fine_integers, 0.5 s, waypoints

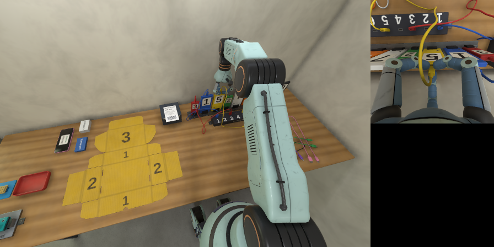R 596 -156 937, -17 1 -99, 53 84 -8, 10, tips 0 -14 130, 12 4 129, -11 7 129. Base. Camera 43 192 1509, 56 -14 -82, -24 -97 0
59560,-15619,93652,-8323,-28602,575,1032,0,-1404,12951,1168,383,12858,-1120,690,12853,0,0,0

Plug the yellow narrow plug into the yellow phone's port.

59594,-15672,94324,-8232,-29863,65,1048,0,-1416,12956,1139,399,12876,-1095,686,12880,9,1,0
